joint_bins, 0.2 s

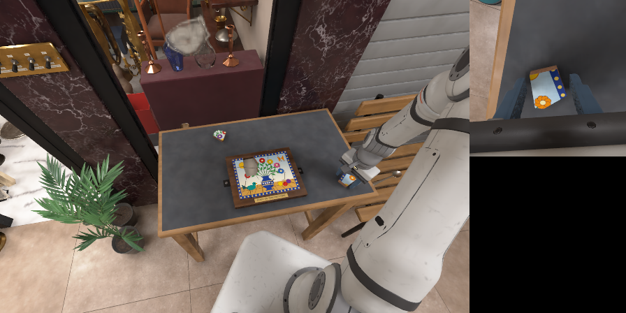R joints 3 38 121 0 20 -153, 503 -23 26, 1 0 -100, 50 86 0, 54. Torso joints 501. Base. Head 26 57. Camera -13 181 739, 49 24 -84, 44 -90 0

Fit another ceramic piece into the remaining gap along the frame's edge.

128 129 128 128 127 128 86 128 128 128 128 128 128
